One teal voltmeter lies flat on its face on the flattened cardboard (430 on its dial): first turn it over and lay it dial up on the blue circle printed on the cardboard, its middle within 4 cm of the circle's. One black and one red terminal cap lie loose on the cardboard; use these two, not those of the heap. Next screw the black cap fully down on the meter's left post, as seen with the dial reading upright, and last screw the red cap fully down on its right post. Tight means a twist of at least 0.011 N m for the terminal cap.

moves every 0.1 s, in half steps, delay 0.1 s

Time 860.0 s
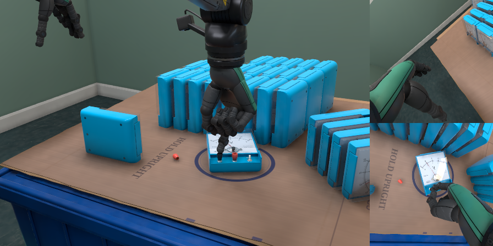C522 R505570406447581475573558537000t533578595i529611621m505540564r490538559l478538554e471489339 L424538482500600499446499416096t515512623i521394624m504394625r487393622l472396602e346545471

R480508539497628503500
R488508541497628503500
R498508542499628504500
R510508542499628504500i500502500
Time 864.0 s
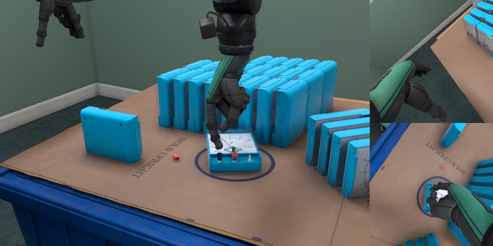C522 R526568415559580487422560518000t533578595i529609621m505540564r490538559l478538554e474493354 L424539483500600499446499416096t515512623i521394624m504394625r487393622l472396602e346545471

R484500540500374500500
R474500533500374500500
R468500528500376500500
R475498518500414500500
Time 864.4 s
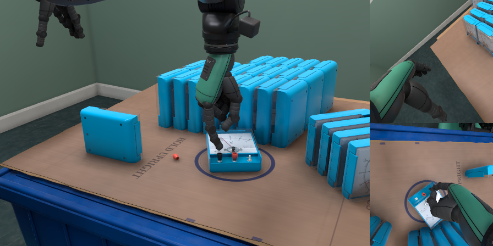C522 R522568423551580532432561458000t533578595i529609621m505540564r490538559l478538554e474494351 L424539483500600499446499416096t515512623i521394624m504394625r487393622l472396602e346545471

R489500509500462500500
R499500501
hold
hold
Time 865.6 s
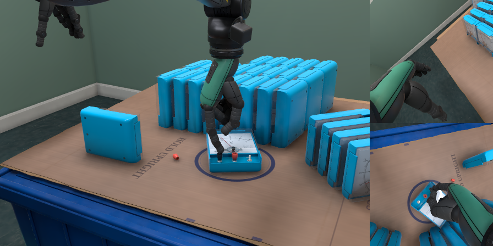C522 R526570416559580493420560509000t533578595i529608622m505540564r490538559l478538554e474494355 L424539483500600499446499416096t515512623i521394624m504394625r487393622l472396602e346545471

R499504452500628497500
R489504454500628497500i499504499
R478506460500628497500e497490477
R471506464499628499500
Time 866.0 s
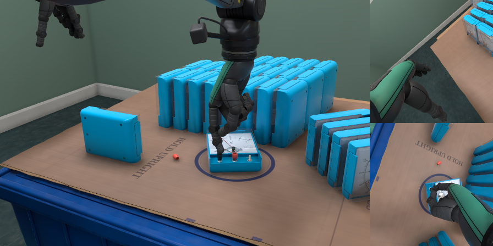C522 R523570406532581450457559568000t533578595i528608622m505540564r490538559l478538554e474493352 L424539483500600499446499416096t515512623i521394624m504394625r487393622l472396602e346545471

R462506470499628499500i500504498
R458506477497628497500i500505498
R454506490496628499500
R453506500497628500500i501505498
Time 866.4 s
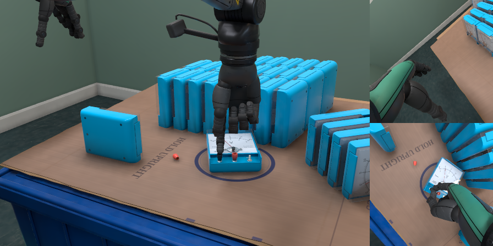C522 R513570401481581445526559577000t533578595i528609622m505540564r490538559l478538554e473491344 L424538482500600499446499416096t515512623i521394624m504394625r487393622l472396602e346545471

R455506510497628500500e489486476
R458506518497628500500
R465506528496628502500
R471506533497628503500
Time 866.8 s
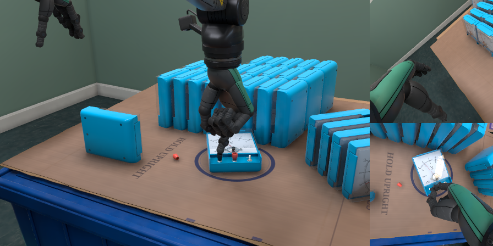C522 R504570407445581481576558528000t533578595i529610621m505540564r490538559l478538554e471488339 L424539483500600499446499416096t515512623i521394624m504394625r487393622l472396602e347545472

R480506539497626503500
R490506543497628503500e494464533
R500508544499628504500e495462545
R510508542499628504500e496466551
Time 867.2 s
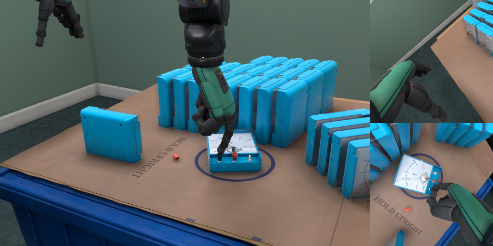C522 R502570419454580538564559452000t533578595i529611621m505540564r490538559l478538554e469481345 L424538483500600499446499416096t515512623i521394624m504394625r487393622l472396602e346545471

R519508538499628504500i501502500e494472555
R528508532500628503500e494478558
R535508525500628503500e494484558
R539508517503624503500i500504498e494488555
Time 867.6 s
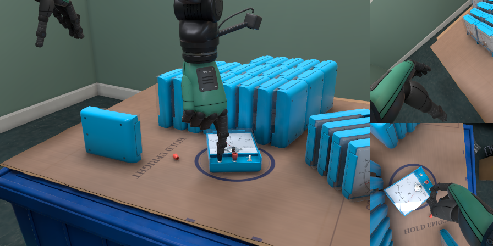C522 R509570426494580559511559420000t533578595i530610622m505540564r490538559l478538554e467475356 L424539483500600499446499416096t515512623i521394624m504394625r487393622l472396602e346545471

R530508509503588503500
R514508502503540503500
Ri499502499
Ri499501499
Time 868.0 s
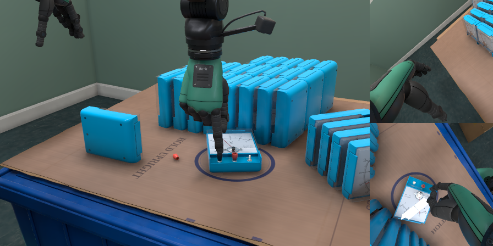C522 R514570427516580557480560422000t533578595i530611621m505540564r490538559l478538554e466474362 L424538482500600499446499416096t515512623i521394624m504394625r487393622l472396602e346545471

hold
R499508501i498502500
Ri498501500
R499506501i498501500
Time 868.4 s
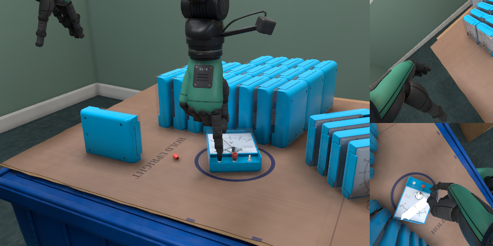C522 R514570427516580557480560422000t533578595i529610621m505540564r490538559l478538554e466474362 L424538482500600499446499416096t515512623i521394624m504394625r487393622l472396602e346545471

R499502499
R499496499
R498490496
R491486495503482500500
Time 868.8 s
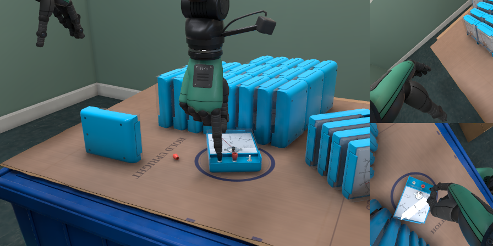C522 R514569427516580558479560423000t533578595i528611621m505540564r490538559l478538554e466474361 L424539483500600499446499416096t515512623i521394624m504394625r487393622l472396602e346545472

R479484491503436500500i501499500
R467490485500396500500
R464496477500378500500e507520443
R468498473500374500500e507524446
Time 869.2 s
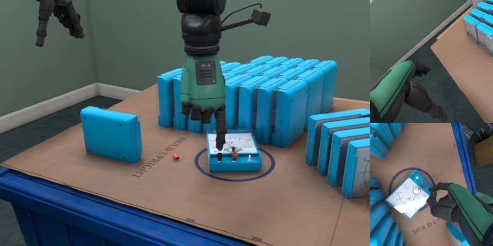C522 R507567423480580557528560425000t533578595i528610621m505540564r490538559l478538554e467476351 L424538482500600499446499416096t515512623i521394624m504394625r487393622l472396602e346545471

R475500465501374501500e507530449
R485500461501374501500e509534456
R493502455500374500500
R502498458500374500500
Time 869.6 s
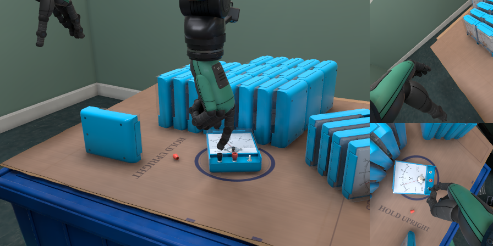C522 R502567414443580520576560475000t533578595i529610621m505540564r490538559l478538554e469483341 L424538483500600499446499416096t515512623i521394624m504394625r487393622l472396602e346545471

R512500459500374500500
R522502463500374500500
R530502468500374500500
R535500475500374500500
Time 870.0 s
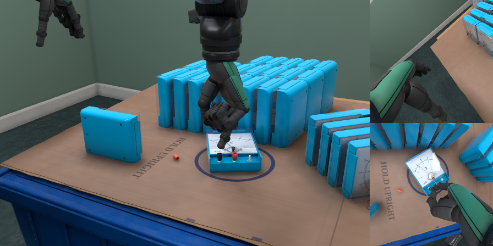C522 R506568404449580468567560544000t533578595i529610621m505540564r490538559l478538554e471489340 L424539483500600499446499416096t515512623i521394624m504394625r487393622l472396602e346545471

R539500485500374500500
R542500493500374500500
R542500502500374500500
R541500512501374501500
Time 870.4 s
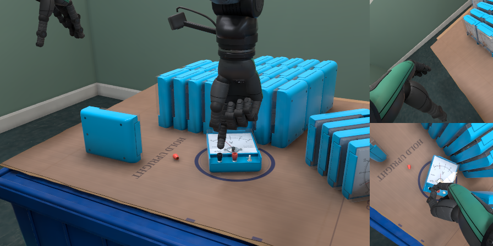C522 R516568402494580440509560579000t533578595i529610621m505540564r490538559l478538554e473491346 L424539483500600499446499416096t515512623i521394624m504394625r487393622l472396602e346545471

R537500522501372501500
R530500529503372500500
R524500536503374500500
R515500539500374500500
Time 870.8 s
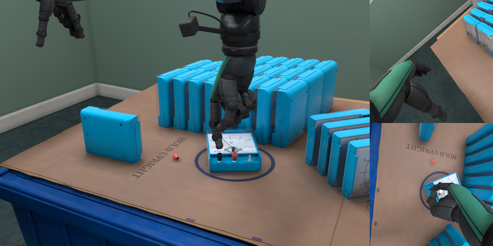C522 R525568408543580458443560557000t533578595i529610621m505540564r490538559l478538554e474492352 L424539483500600499446499416096t515512623i521394624m504394625r487393622l472396602e346545471

R507500542500374500500
R498500542500374500500
R488500541501374501500
R480500536501374501500
